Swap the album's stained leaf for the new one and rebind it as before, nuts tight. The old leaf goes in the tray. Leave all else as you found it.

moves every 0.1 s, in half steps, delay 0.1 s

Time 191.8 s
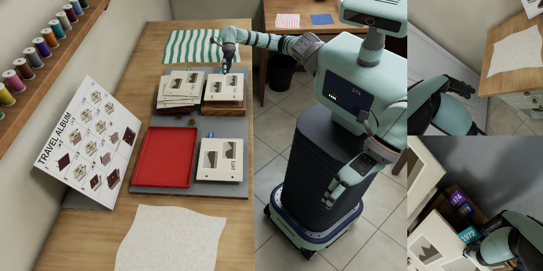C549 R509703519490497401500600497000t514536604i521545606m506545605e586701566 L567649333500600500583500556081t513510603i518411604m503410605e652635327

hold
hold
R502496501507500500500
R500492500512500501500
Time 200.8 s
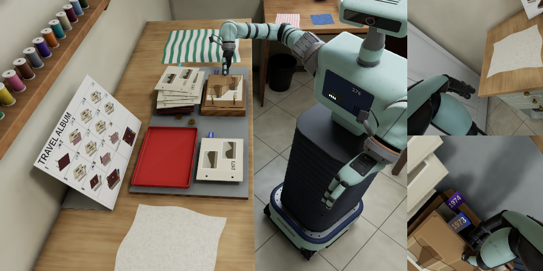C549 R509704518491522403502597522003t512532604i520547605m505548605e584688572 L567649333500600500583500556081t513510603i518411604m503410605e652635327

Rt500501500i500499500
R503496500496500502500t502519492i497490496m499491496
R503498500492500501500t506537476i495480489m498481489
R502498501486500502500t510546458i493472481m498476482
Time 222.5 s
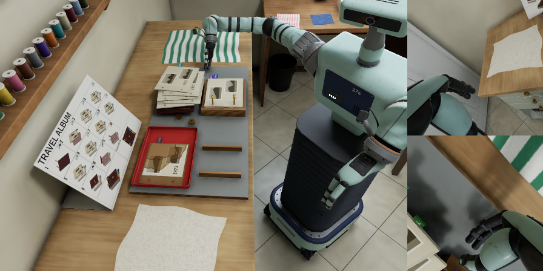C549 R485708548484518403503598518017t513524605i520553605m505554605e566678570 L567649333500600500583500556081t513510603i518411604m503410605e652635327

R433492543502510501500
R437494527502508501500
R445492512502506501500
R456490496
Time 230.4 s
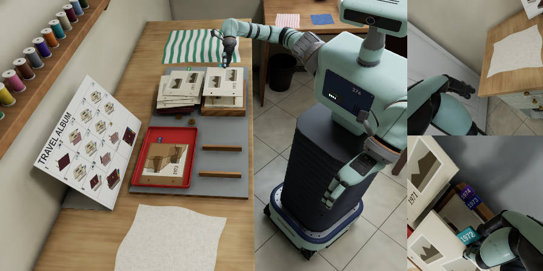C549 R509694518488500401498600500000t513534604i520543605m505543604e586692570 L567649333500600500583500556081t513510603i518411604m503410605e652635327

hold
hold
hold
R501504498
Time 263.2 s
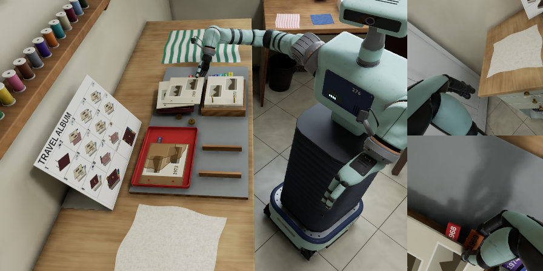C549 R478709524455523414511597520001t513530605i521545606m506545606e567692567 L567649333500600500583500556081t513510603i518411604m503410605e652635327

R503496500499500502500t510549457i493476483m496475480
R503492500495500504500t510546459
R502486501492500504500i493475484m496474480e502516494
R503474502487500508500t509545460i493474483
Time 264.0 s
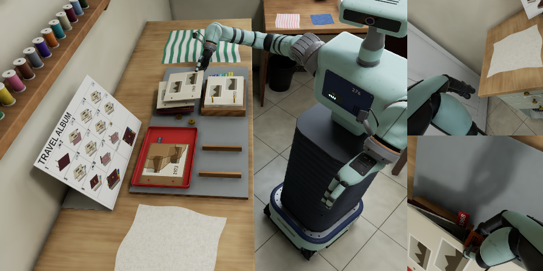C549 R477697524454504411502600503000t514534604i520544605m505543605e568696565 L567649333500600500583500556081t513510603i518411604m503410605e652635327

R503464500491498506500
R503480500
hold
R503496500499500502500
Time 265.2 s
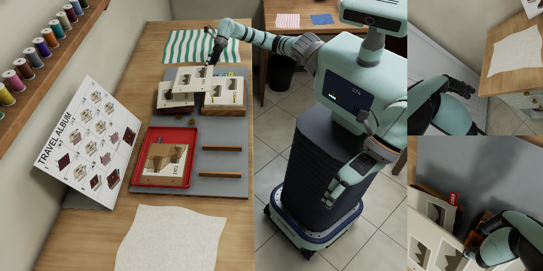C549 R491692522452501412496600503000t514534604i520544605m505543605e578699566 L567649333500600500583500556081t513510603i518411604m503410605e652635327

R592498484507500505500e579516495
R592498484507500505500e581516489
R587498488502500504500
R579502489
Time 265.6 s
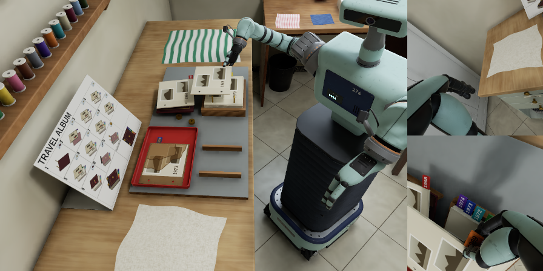C549 R514693518450503413493599508000t514534604i520544605m505543605e601704564 L567649333500600500583500556081t513510603i518411604m503410605e652635327

R556506493500498500500
R534508497
R516504499
hold
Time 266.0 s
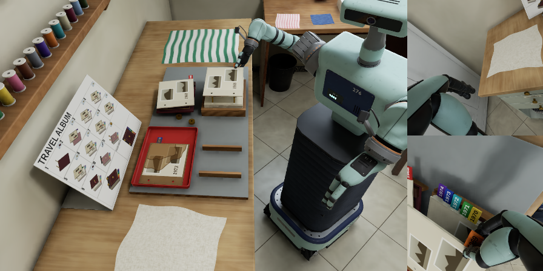C549 R522694517451504413493599508000t514534604i520544605m505543605e609705561 L567649333500600500583500556081t513510603i518411604m503410605e652635327

R502498501
hold
hold
hold
R500496503
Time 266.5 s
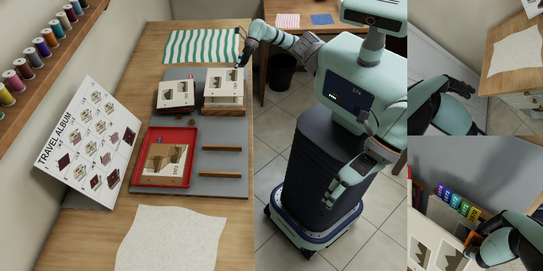C549 R522695517451504413493599508000t514534604i520544605m505543605e610705561 L567649333500600500583500556081t513510603i518411604m503410605e652635327

R499496504
hold
hold
hold
R502504501t507545461
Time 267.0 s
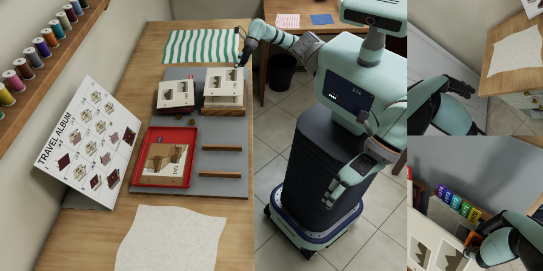C549 R522694517451504413493599508000t514534604i520544605m505543605e609705561 L567649333500600500583500556081t513510603i518411604m503410605e652635327

R502512501
R503514500
R503514500
R502514501502502501500
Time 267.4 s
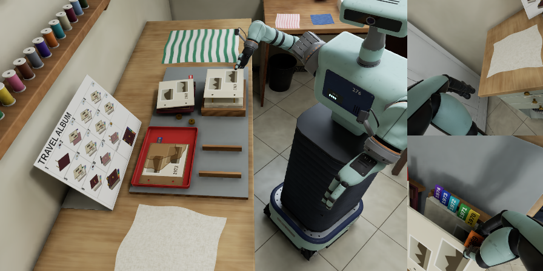C549 R522697517451504413493599508000t513534603i520544605m505543605e610706560 L567649333500600500583500556081t513510603i518411604m503410605e652635327

R502512501503502500500
R503506500506500499500
R503500500507500500500
R503498500507500500500
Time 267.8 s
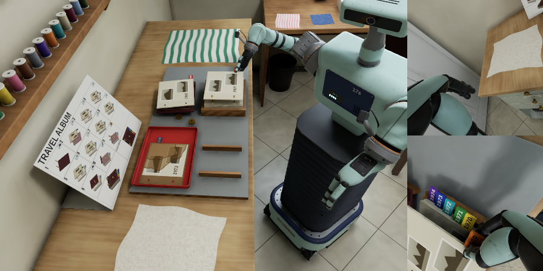C549 R522700517451506413493599511000t513534603i520544605m505543605e612706560 L567649333500600500583500556081t513510603i518411604m503410605e652635327

R503496500507500500500
R503496500507500500500
R503496500507500500500
R503496500506500499500
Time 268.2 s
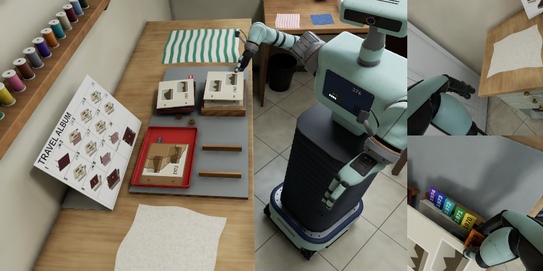C549 R522700517450511414494598516000t513534603i520545605m505543605e611704561 L567649333500600500583500556081t513510603i518411604m503410605e652635327

R503496500504502501500
hold
R502498501500500500500
hold
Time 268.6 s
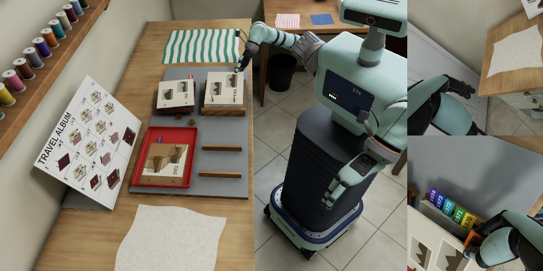C549 R522700517450514415494598520000t513534604i520544605m505543605e611703562 L567649333500600500583500556081t513510603i518411604m503410605e652635327

hold
R502496501500500500500t504538474i495479488m498482488
Rt500515494i498493497m499493497
R503498500503500500500t500499500i500501500m500501500
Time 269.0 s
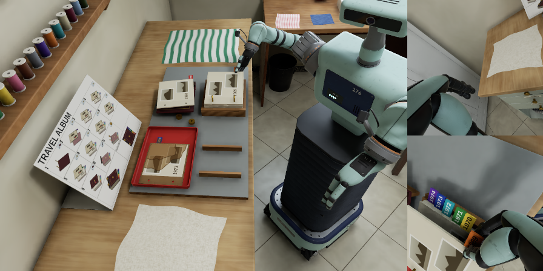C549 R522700517450514415494598520000t513534604i520544605m505543605e611703562 L567649333500600500583500556081t513510603i518411604m503410605e652635327

hold
R502496501501500496500t501499499i500502500m500502500
R502496501500500493500t500499499i500502500m500503500
R502496501499500492500t500496500i500506500m500507500
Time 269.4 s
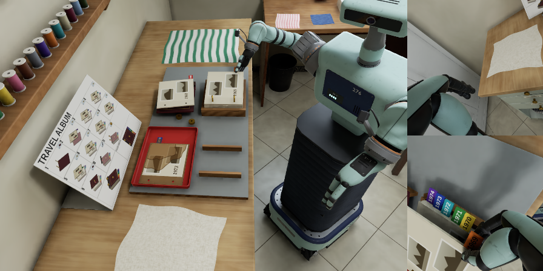C549 R522700517450517415497598521002t513531604i520547605m505545605e610701563 L567649333500600500583500556081t513510603i518411604m503410605e652635327

R502494501499500492500t500493500i500508500m500511500
R502494501501500491500i500505501m500512501
R502496501501500491500t500497500i500503500m500512501
R502496501500500490500m500511502
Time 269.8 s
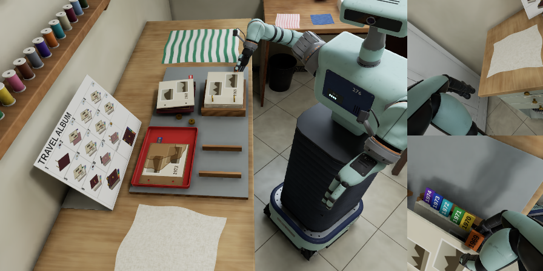C549 R522699517452520415503598522014t513525604i520554606m505550603e608699565 L567649333500600500583500556081t513510603i518411604m503410605e652635327

R500496503499500492500t500500501m501511503
R500496503499498492500
R503498507499498492500
R506504519497500498500m500503502
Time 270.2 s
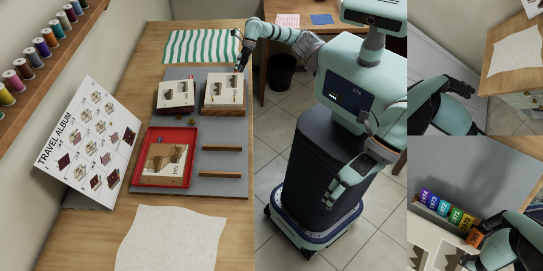C549 R522699518454523414510597521019t513524605i520555605m506558605e605696567 L567649333500600500583500556081t513510603i518411604m503410605e652635327

R508512527493500503500i501499500m500501501
R507520522491500506500m500499501e526526481
R507524515490500507500m500495499
R513518524492500504500m500495499
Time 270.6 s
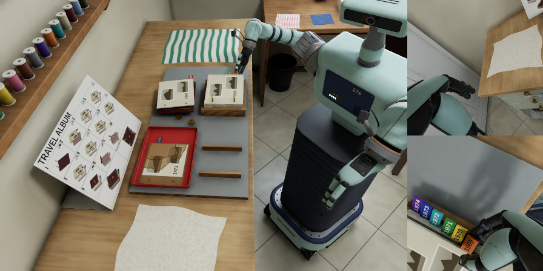C549 R523704523454516413507599514019t513524605i521554605m506558606e611700564 L567649333500600500583500556081t513510603i518411604m503410605e652635327

R517510539496500502500
R499504543499498502500i499500500
R473504542503494500500m500499500
R437506534504490498500
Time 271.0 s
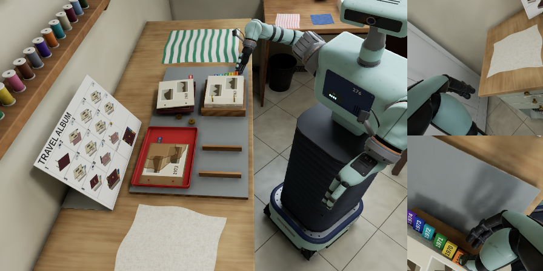C549 R522706531456515412506599513017t513524605i520554605m506555606e611697565 L567649333500600500583500556081t513510603i518411604m503410605e652635327

R408506526504488498500
R399506522506486499500e386480522
R397506520508488499500
R397506520508488499500
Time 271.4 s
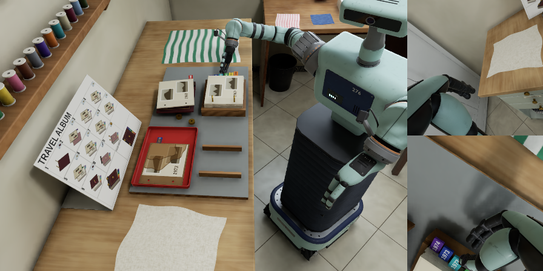C549 R500708537466518408507598517017t513524605i520554605m506554606e587692571 L567649333500600500583500556081t513510603i518411604m503410605e652635327

R401504518506488499500
R404504511506490499500
R410502500504492501500
R434498490504498501500
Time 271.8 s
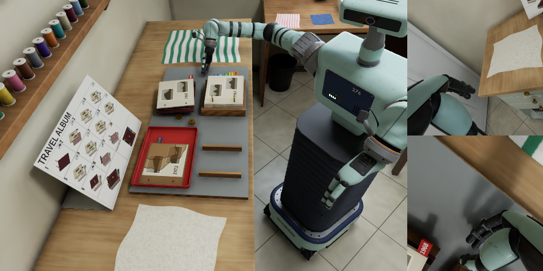C549 R479710539475521405506598520017t513524605i520554605m506554606e563683568 L567649333500600500583500556081t513510603i518411604m503410605e652635327

R460496484
R484496488
R498494496
hold
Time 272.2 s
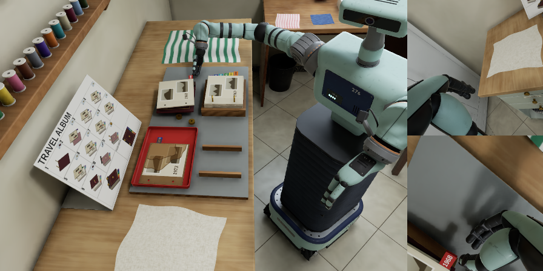C549 R473710537475522406506597522017t513524605i520554605m506554606e558682566 L567649333500600500583500556081t513510603i518411604m503410605e652635327

hold
R498498489
R495498479
R495496472e491516491
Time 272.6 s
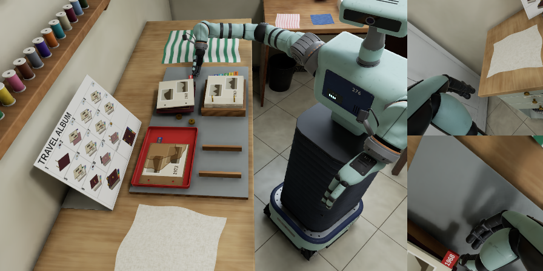C549 R472710535475522406506597522017t513524605i520554605m506554606e557683566 L567649333500600500583500556081t513510603i518411604m503410605e652635327

R494496467e490516490
R492494463
R493494461
R494494464
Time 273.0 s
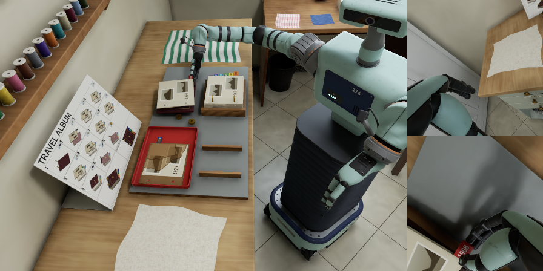C549 R471710528475523406506597522017t513524605i520554605m506554606e555685564 L567649333500600500583500556081t513510603i518411604m503410605e652635327

R495494469499498502500
R499496484
hold
R503496500
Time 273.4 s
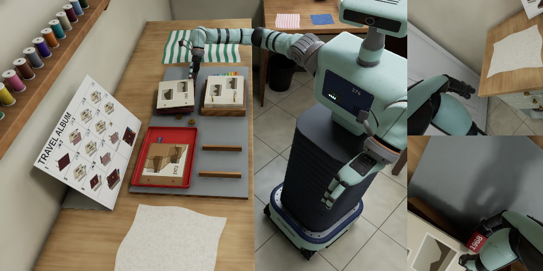C549 R469710523475522406505598521017t513524605i520554605m506554606e553686563 L567649333500600500583500556081t513510603i518411604m503410605e652635327

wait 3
Rt500506500i500496500m500494500
hold
Rt500506499i500495500m500494499
Rt500506499i500495500m500494499
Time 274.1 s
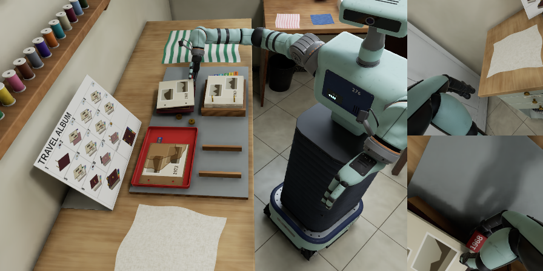C549 R469710523475522406505598521010t513528605i520551605m506550606e553686563 L567649333500600500583500556081t513510603i518411604m503410605e652635327

Rt500505500i500495500m500494500
Ri500495500
Rt500498500i500495500m499501500
Rt501512495i499495498m499494496
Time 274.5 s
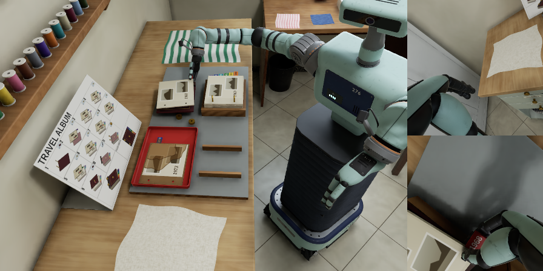C549 R469710523475522406505598521002t513531605i520546606m506545606e553686563 L567649333500600500583500556081t513510603i518411604m503410605e652635327

Rt504533481i496486492m498484490
Rt508546463i494478485m497476483
R503494500499500502500t510546459i495474483m497474481
R504490501494500501500t510545460
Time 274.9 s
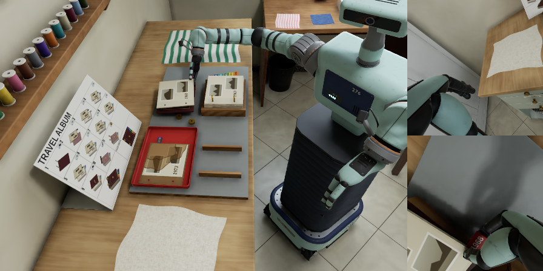C549 R469710522475522406505598521000t512535603i517545605m505545605e554686563 L567649333500600500583500556081t513510603i518411604m503410605e652635327

R504480501486500502500t509544461m497474480
R502466501479500505500
R502452501478500507500
R503438500479500505500
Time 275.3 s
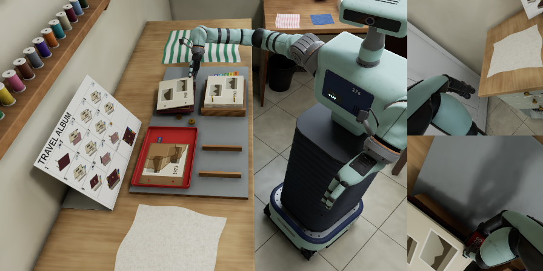C549 R469706523475512404503599512000t514535603i520545605m505543604e554688563 L567649333500600500583500556081t513510603i518411604m503410605e652635327

R504438498482500504500t507545460m497477483
R504452498488500504500
R503470500493500503500
hold
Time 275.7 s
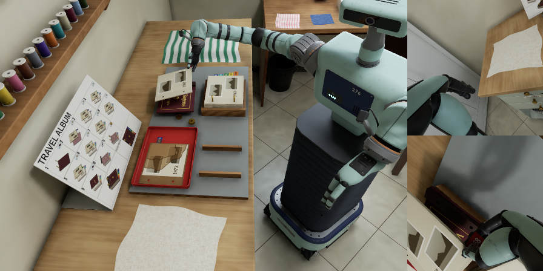C549 R469694522475500403500600500000t515534604i520545605m505542604e554686563 L567649333500600500583500556081t513510603i518411604m503410605e652635327

hold
hold
R521496498500502503500
R541496497501504506500
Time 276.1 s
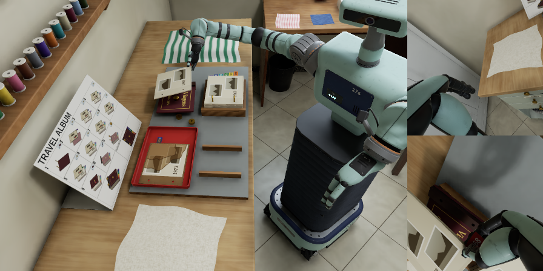C549 R469692523475499403500600499000t515534604i520545605m505542604e554686563 L567649333500600500583500556081t513510603i518411604m503410605e652635327

R563496493503504507500e560538513
R582496492503506510500e572544512
R592496492503508510500e585540511
R597496491505506511500e591538506
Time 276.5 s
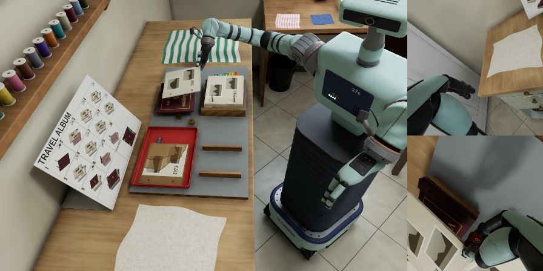C549 R482693521470500405495600501000t515534604i520545605m505542604e567694566 L567649333500600500583500556081t513510603i518411604m503410605e652635327

R600498490505506511500e593534500
R600498490504506508500e595530494
R599498489504506508500e597526488
R597498491503506510500e600524480
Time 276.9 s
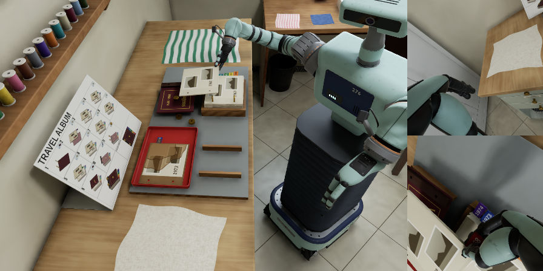C549 R506693519463502407487599507000t515534604i520545605m505542604e594703565 L567649333500600500583500556081t513510603i518411604m503410605e652635327

R592500492503504507500e593520475
R583502490t505545461i494475484m497478484e582512475
R561506494499498502500
R537508497499498502500
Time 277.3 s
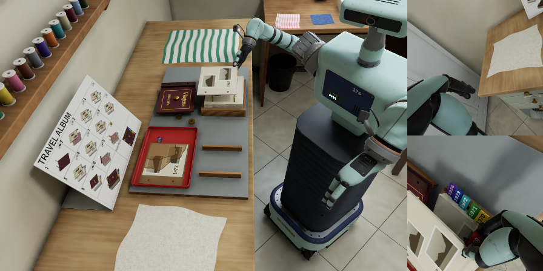C549 R523693518459502409483598510000t515534604i520545605m505542604e609705561 L567649333500600500583500556081t513510603i518411604m503410605e652635327

R517506500
R504500501
hold
hold
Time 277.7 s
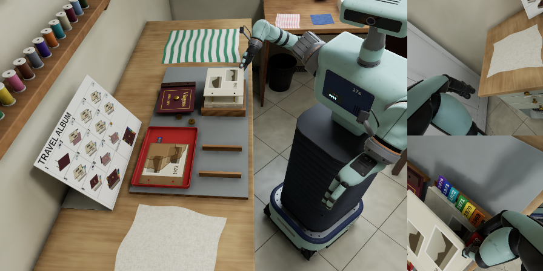C549 R527695517459502409483598510000t515534603i519545605m505542604e615706559 L567649333500600500583500556081t513510603i518411604m503410605e652635327

hold
R503504500
R503512500
R502514501
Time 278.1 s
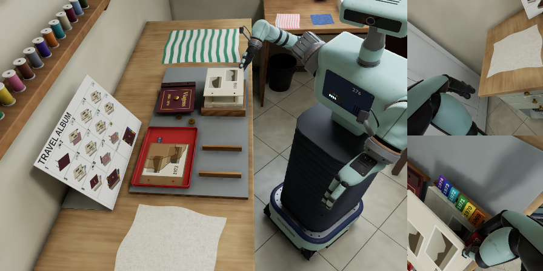C549 R527696517460502409483598510000t515534603i519545605m505542604e615706558 L567649333500600500583500556081t513510603i518411604m503410605e652635327

R502512501
R502510501502500501500
R502506501504500501500
R502502501507500500500
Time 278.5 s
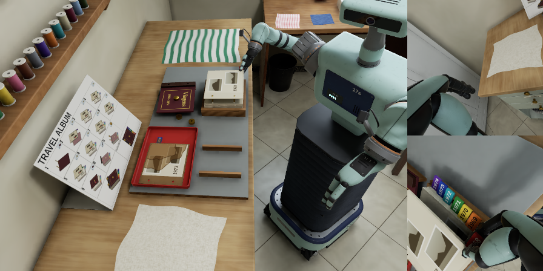C549 R527699517460503408482598511000t515534603i519545605m505542604e616707557 L567649333500600500583500556081t513510603i518411604m503410605e652635327

R502498501507500500500
R503496500507500500500
R503496500506500502500
R500496500506500502500
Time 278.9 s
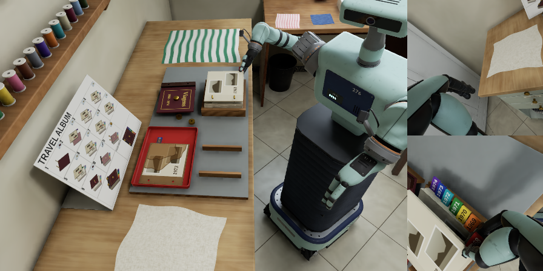C549 R527699517460508409483597516000t515534603i519545605m505542604e616705559 L567649333500600500583500556081t513510603i518411604m503410605e652635327

R500496500507500500500t504545461m497479484
hold
R502496501504500501500
hold
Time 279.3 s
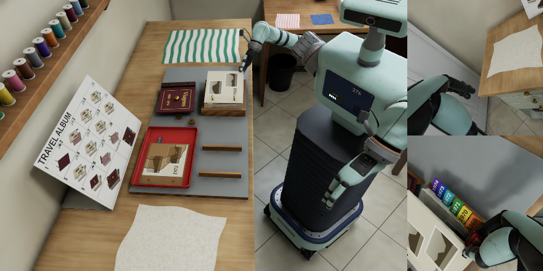C549 R527699517460512409483596521000t514534603i519545605m505542604e615703560 L567649333500600500583500556081t513510603i518411604m503410605e652635327

hold
R503498500500500500500t502538474i496480489m498483489
Rt499515494i499493497m499494497
R502498501500500500500t500499500i500501500m500501500
